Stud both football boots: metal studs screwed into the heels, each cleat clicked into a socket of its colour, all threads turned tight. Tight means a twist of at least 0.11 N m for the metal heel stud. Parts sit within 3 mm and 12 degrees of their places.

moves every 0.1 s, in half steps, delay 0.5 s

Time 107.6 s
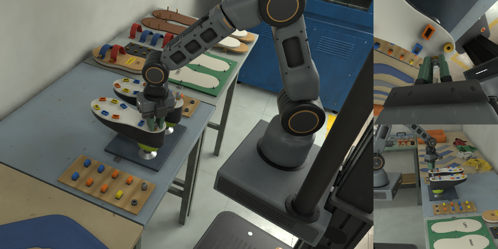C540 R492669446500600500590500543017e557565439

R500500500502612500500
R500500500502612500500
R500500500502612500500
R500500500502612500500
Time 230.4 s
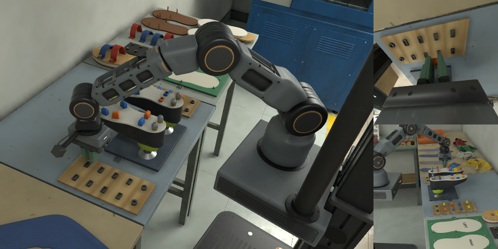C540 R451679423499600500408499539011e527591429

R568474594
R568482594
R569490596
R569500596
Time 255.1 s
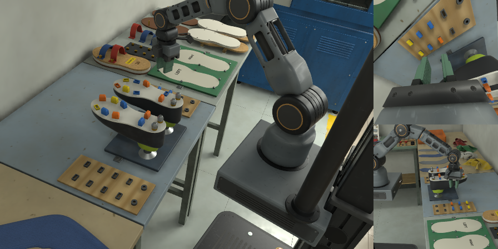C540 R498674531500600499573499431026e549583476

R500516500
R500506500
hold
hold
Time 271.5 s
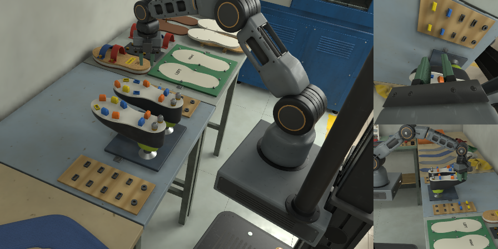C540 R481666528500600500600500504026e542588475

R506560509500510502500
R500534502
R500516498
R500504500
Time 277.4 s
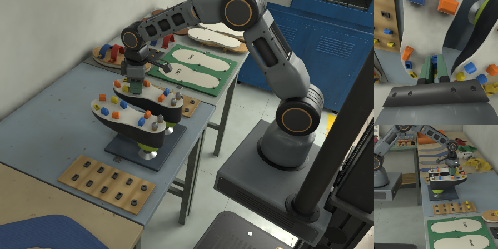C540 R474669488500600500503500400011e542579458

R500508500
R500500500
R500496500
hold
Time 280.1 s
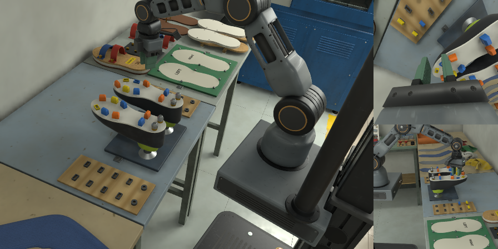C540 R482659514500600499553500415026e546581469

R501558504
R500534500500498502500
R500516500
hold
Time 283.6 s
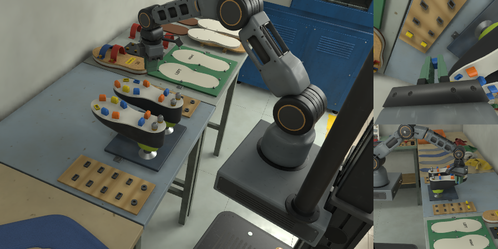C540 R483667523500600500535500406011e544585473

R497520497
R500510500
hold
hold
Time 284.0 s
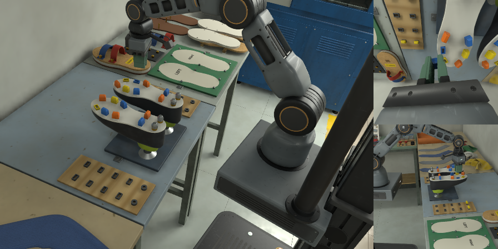C540 R476657509500600500483500401011e543581465

hold
hold
hold
R500510502500502500500
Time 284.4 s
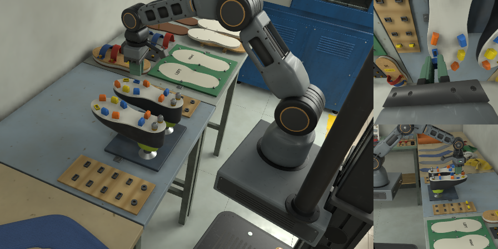C540 R473662505500600500474500403011e541582464

R500520502
R500524502
R500522500
R500518500
R500514500
R500516500
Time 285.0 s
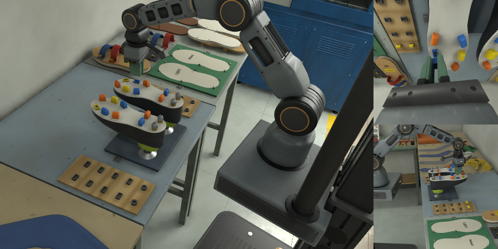C540 R473663505500600500474500403011e541583465

R500520500
R500522500
R500528500
R500530500
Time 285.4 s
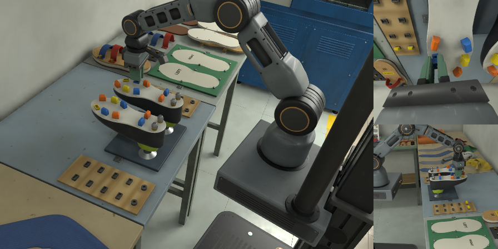C540 R473668505500600500474500404011e540584465

R500528500
R500518500
R500506500
R500500500
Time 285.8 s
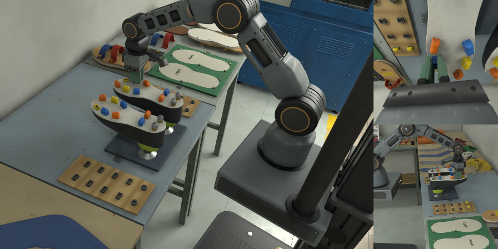C540 R473670505499600500474500404011e539585466

R500496500
R500494500
hold
hold
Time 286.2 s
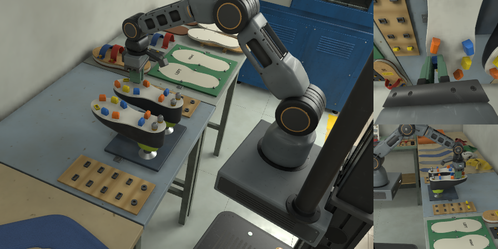C540 R473670505499600500474500404011e539585466

R500500500
hold
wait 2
R500500500500500500515
hold
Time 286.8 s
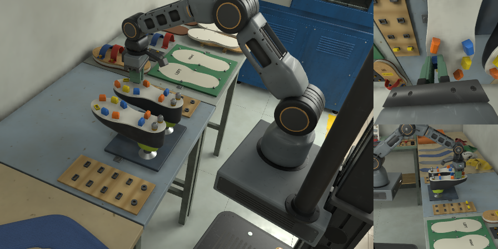C540 R473670505500600500474500404011e539585466

hold
hold
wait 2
R500492500
R500474502
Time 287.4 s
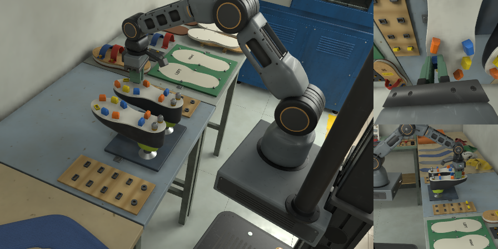C540 R473670505500600500474500404015e539585466

R504462517500492500500
R509464551500472500500
R512478583498450500500
R515502601498430499500
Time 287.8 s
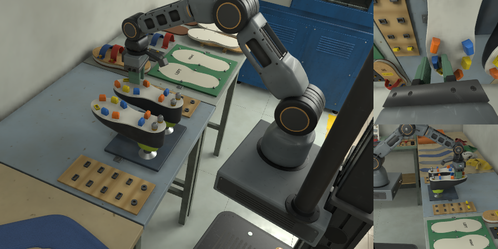C540 R473669505500600500474500404026e539585466

R516524607500416500500
R517544603500410502500
R516562591500408502500
R513584577500410500500
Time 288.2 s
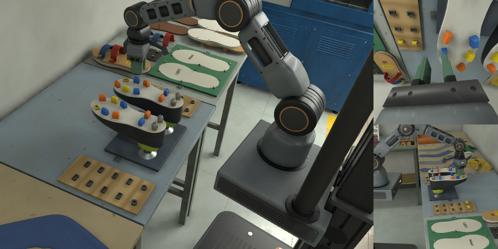C540 R474662513500600500488500401026e541584467

R508596560500418500500
R506600540500430502500
R504588524500450502500
R500564510502476501500
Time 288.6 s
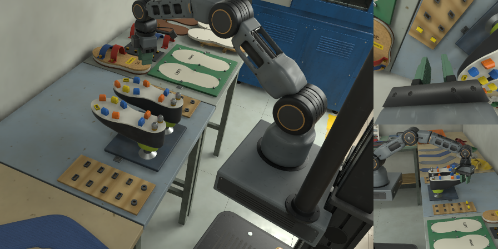C540 R478669535500600499550500414026e539595479

R499540502
R500518500
R500508500
hold
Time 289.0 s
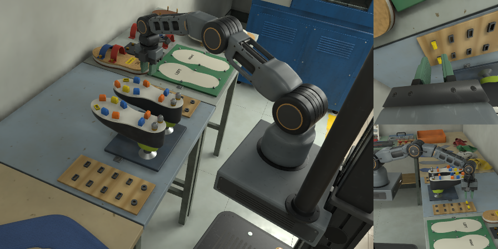C540 R480687547500600499587499451026e537613489

hold
hold
hold
hold
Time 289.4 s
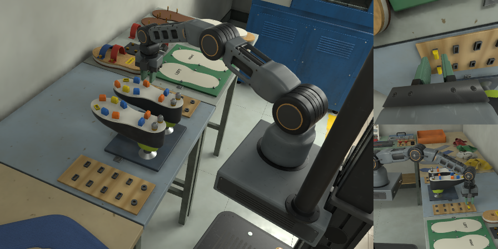C540 R481697548500600500592500461026e536619490

R500512498
R500524498498500499500
R500530498
R500526500500498500500
R500518500
R500512500500500500474
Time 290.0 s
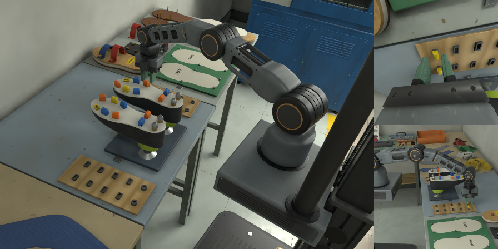C540 R480697548500600500592500461026e536619490

hold
hold
R500500500
hold
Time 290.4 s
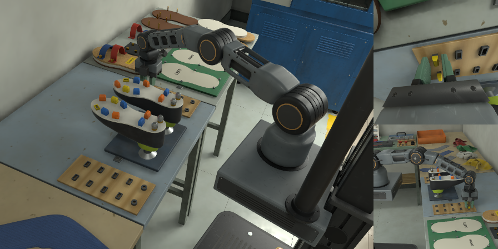C540 R480703548501600499592499461026e536624491

hold
R500498500
R500484500
R500466500500502500500
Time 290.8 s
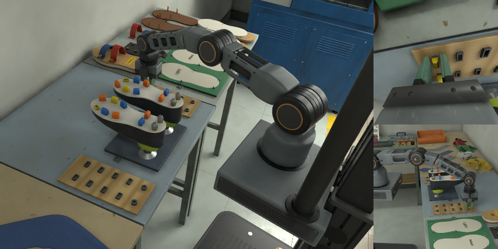C540 R480704548501600499592499461017e535625491

R500442498500508500500
R499422494500518500500
R494406483500532500500
R489400472500542500500
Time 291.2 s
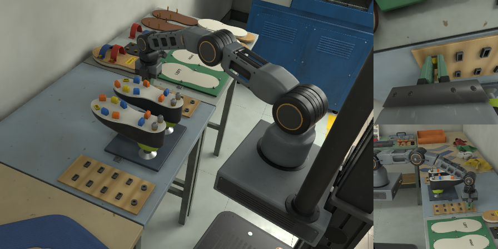C540 R480704548501600499592499461011e535625491

R483400457500548500500
R478410444500554498500
R473424431500556498500
R468436421500554500500
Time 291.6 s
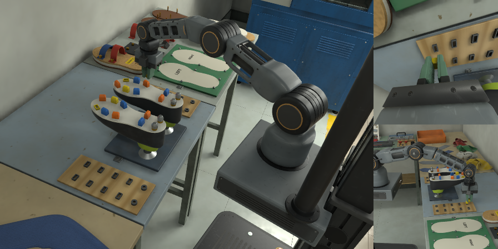C540 R480689547500600500588500452011e537617490

R465452410500552500500
R465468406500548498500
R466488412500538498500
R469502423500526500500
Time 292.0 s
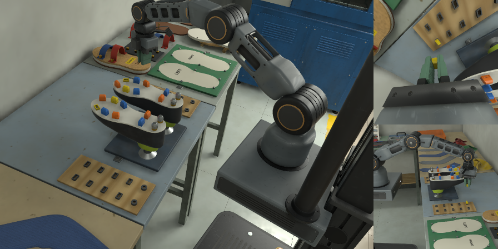C540 R476668536500600500563500422011e538602483

R479512448
R489516472498504500500
R495512489
R497506495
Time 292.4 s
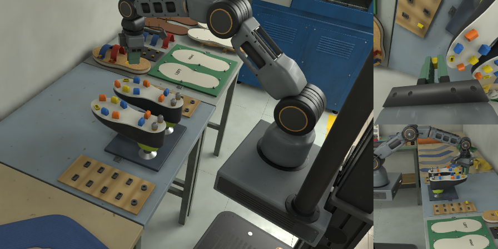C540 R468659516500600500529500404011e537592472

R500502498
hold
hold
hold
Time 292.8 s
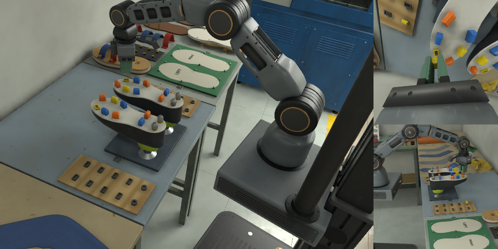C540 R463662506500600499520499402011e535590466

hold
R500510502502500500500
R500520502
R500522502
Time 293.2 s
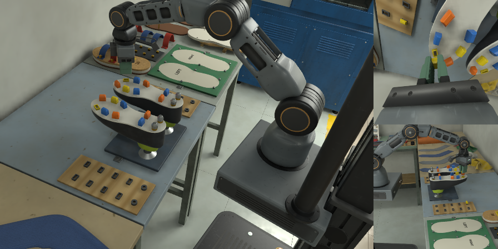C540 R463662506500600499521499402011e535590466

R500520502500498502500
R502518500
R502514500500500500500
R500516500
R500520500
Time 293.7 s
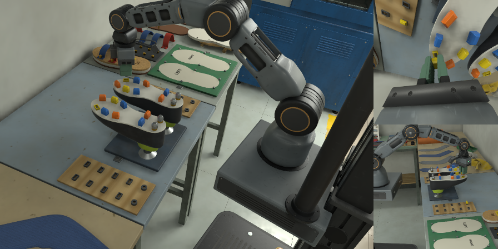C540 R463665506500600500521500402011e534591466

R500524502
R502528501
R502530501
R502528501
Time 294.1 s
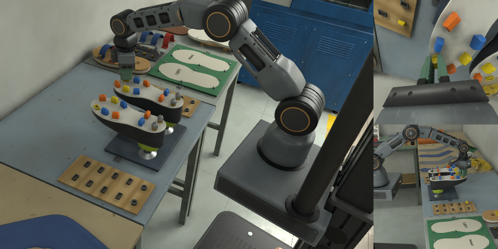C540 R463668506499600500521500402011e534591467

R502518501
R502506501
R502500501
R502494501
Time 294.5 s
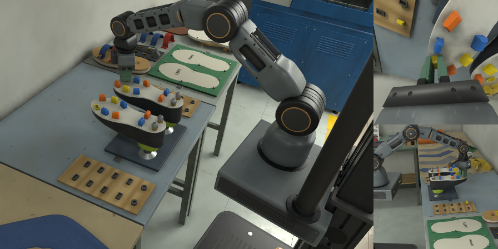C540 R463669506498600500521501402011e533592467

hold
hold
hold
R502500500500500500500
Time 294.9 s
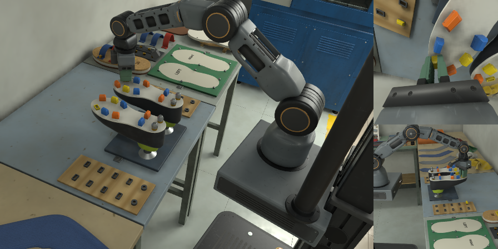C540 R463669506499600500521500402011e533592467

hold
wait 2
R502500500500500500515
hold
hold
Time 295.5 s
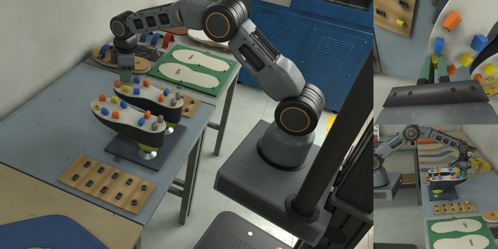C540 R463669506499600500521500402011e534592467

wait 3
R500492502
R500476502501500498500
R503460512501496498500
R510450531500484500500
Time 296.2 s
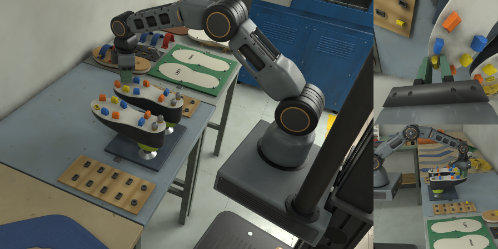C540 R464670506499600500521500402025e534592467

R519462553500468500500
R529492577500454500500
R533528585498444500500
R529560577498438500500
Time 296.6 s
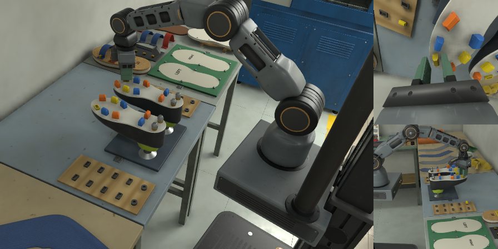C540 R464666506500600500522500402026e534591467

R523582562500436500500
R517596545500438500500
R512600530500444502500
R507594519500454502500
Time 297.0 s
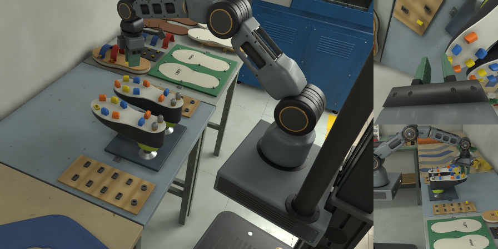C540 R468660517500600501543501410026e536591471

R504580509502468500500
R501558504502484500500
R500534500
R500516500
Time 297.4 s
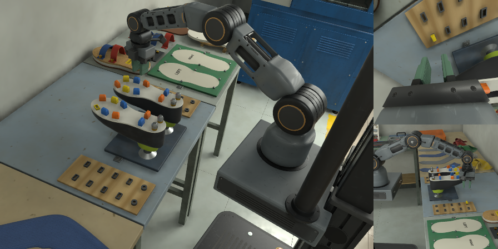C540 R474680532500600499583500444026e536601480

R500506500
hold
hold
hold
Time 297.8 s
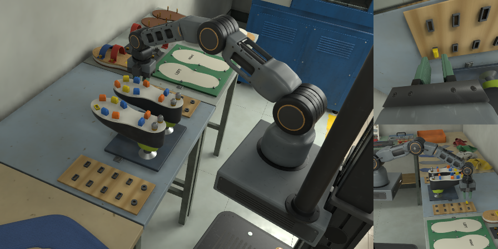C540 R475695534500600500592500461026e533611484

hold
hold
R500512500
R500524500
R500530500
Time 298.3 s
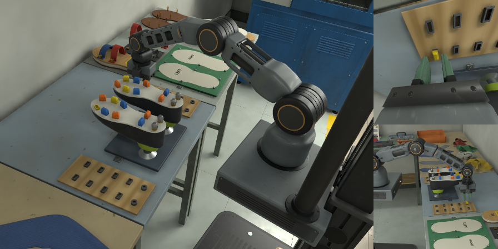C540 R475697534500600500592500461026e533612484

R500526500
R500520500
R500512500500500500474
hold
hold
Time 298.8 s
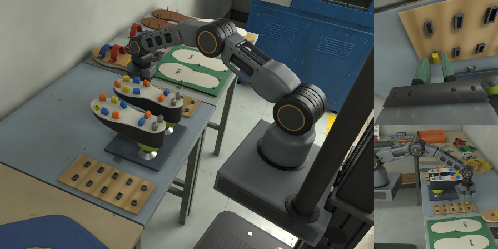C540 R475700534500600500592500461026e533614484

hold
hold
hold
R500498500
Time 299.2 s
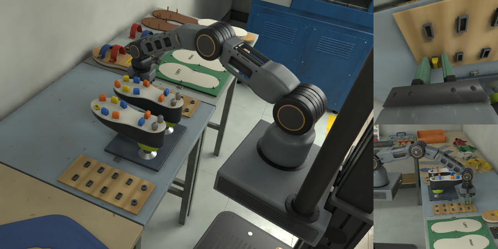C540 R475704534500600500592500461025e532616485

R500484500
R500464500
R500438498500496500500
R499416494498488500500
R494400485498480500500
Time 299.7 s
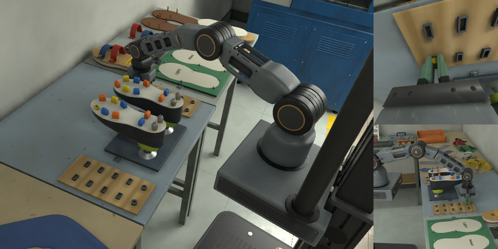C540 R475704534500600500592500461011e532616485

R490392476500476500500
R485394463500472500500
R482400453500468498500
R477406440500466498500
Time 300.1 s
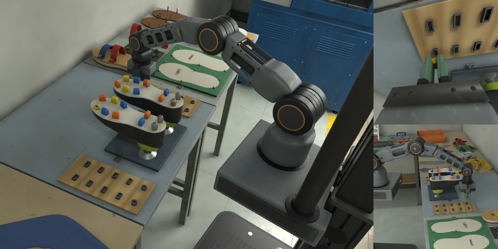C540 R474694534500600500593500464011e533611484

R472416429500466500500
R468430419498464500500
R464442412498464500500
R461454407500466500500
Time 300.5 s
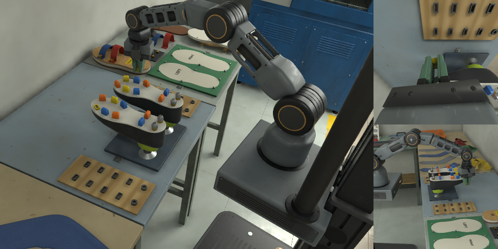C540 R472673529499600500598501480011e536598478

R461466400500466500500
R460482397498466500500
R458496395498468500500
R458514397500472500500
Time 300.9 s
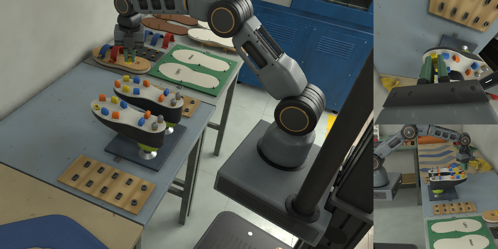C540 R466654513500600500600500507011e537589469

R462530402500474500500
R467548417500480500500
R475560438498488500500
R487554464
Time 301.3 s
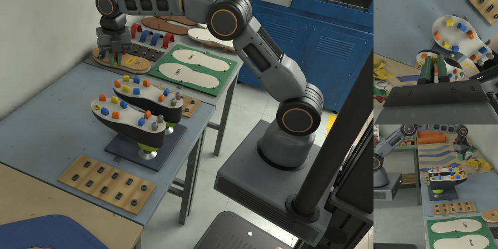C540 R457646491500600500594500533011e535586459

R495538487
R500520498
R500510500
hold
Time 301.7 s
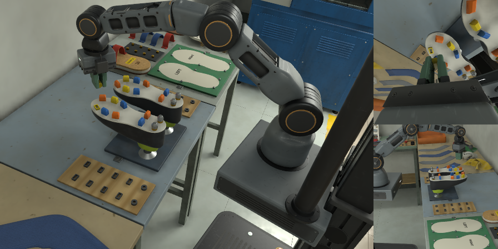C540 R447654468500600500585500552011e529589450

hold
hold
hold
hold
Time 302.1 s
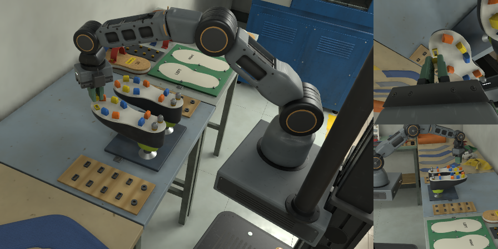C540 R446662465500600499585500553011e527592449

R500512500502498500500
R502522500
R502524500
R500520500
R500518500
R500514500
R500516500
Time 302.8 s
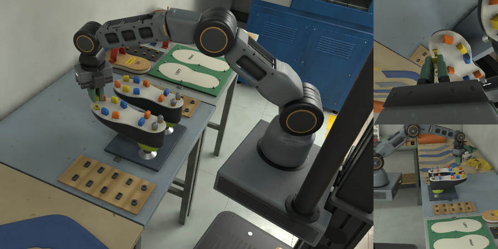C540 R446663465500600500585500553011e526593448

R500520500
R502524500
R502532500
R502534500
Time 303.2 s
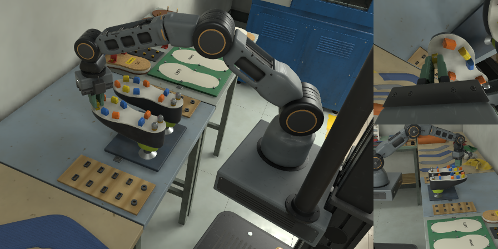C540 R446668465500600500584500553011e526594449

R502530500
R502520500
R502510500
R502502500
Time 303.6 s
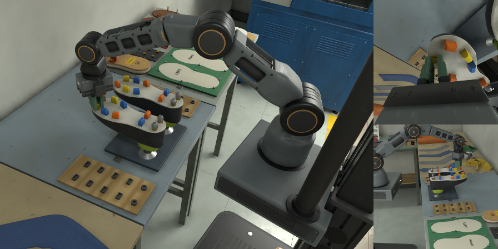C540 R446669465499600500585501553011e525594449

R502498500
R502496500
hold
hold
